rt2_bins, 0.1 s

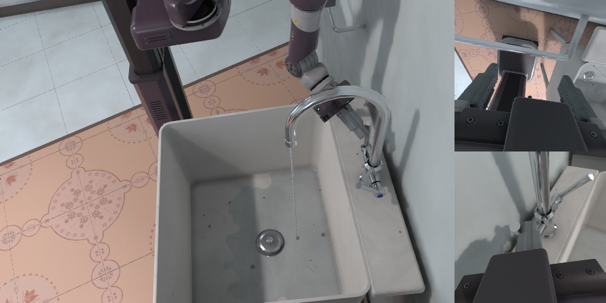R 418 -483 975, 53 -71 -46, -81 -59 -2, 0. L 405 -74 1080, 0 0 -100, 0 -100 0, 94. Camera 191 -1121 1871, -9 58 -81, 99 -6 -15

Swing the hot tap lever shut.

0 128 128 128 128 128 128 255 128 128 128 128 128 128 0
